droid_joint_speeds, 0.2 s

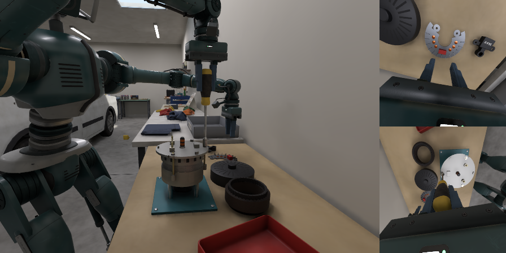R joints 118 1 -109 62 -56 88 115, 506 32 335, 0 2 -100, -85 -52 -1, 29. L joints 86 43 -95 64 -89 82 -132, 573 339 134, 0 0 -100, -46 89 0, 38. Torso joints 403. Base. Camera 595 -518 327, -24 95 -19, 97 24 0

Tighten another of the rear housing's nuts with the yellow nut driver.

[-0.01, -0.01, 0.00, -0.02, 0.00, 0.01, 0.00, 1.00, 0.00, 0.00, 0.00, 0.00, 0.00, 0.00, 0.00, 0.66, 0.000, 0.000, 0.000, 0.00]
